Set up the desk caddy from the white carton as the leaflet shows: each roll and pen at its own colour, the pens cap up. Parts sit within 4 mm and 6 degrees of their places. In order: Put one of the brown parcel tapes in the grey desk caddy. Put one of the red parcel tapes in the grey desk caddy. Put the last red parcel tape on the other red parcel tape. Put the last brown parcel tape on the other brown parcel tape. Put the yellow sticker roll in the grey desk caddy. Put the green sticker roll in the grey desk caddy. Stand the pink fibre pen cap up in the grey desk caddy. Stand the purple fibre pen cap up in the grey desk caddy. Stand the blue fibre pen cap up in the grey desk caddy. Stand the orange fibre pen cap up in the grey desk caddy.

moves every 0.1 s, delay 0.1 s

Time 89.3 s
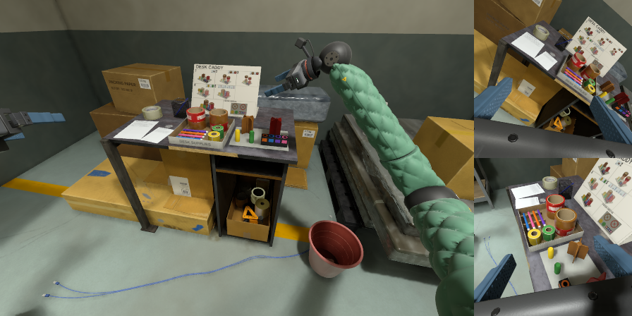C536 R530548435428550547544481588110e639602339 L385548350507538592594468506110e333630249

R462513535493515498500e456497530
R463514535493515498500
R463515535492515498500
R464515535492515498500
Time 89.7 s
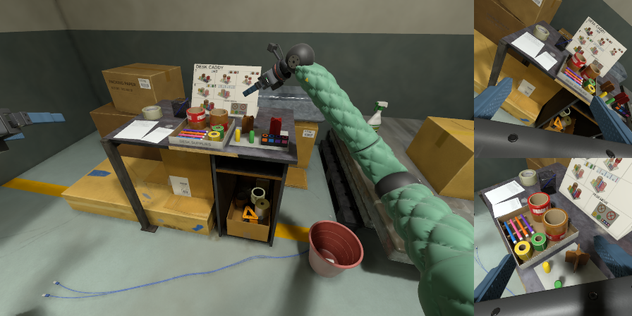C536 R514554450440558555561488579110e622599351 L386548350507538592594467506110e333630249

R463515535492515498500
R463517535492515498500
R464517534492515498500
R463517534492515497500
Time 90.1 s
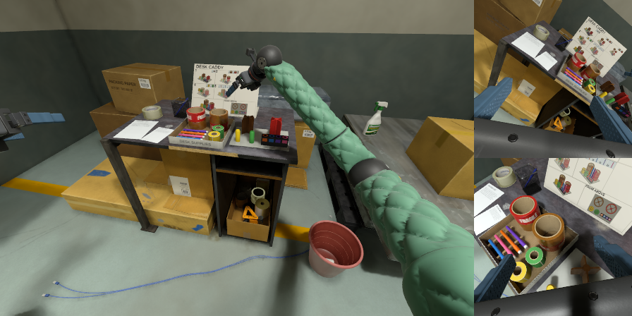C536 R498561464453566558575495566110e605595361 L386548350507538592594467506110e333630249

R464518534493515497500
R465518533493515498500e441488516
R466520532493514498500
R468521529494513498500
